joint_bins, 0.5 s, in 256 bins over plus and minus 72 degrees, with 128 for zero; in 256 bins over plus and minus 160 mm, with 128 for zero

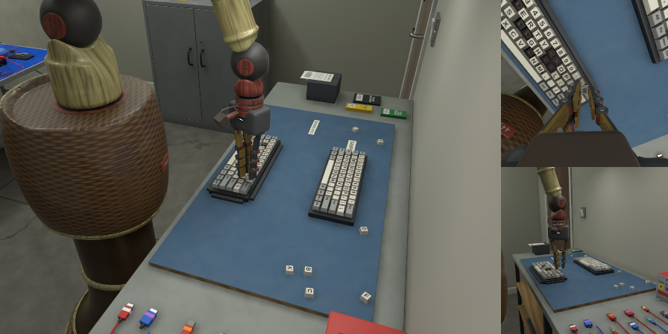R joints 9 9 45 108 -2 19 -55, 440 -65 82, 0 -1 -100, 75 -66 1, 14. Torso joints 328. Base. Camera 532 -876 657, -9 82 -57, 99 11 0

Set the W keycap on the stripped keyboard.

96 132 127 123 128 130 127 17 128 128 128 128
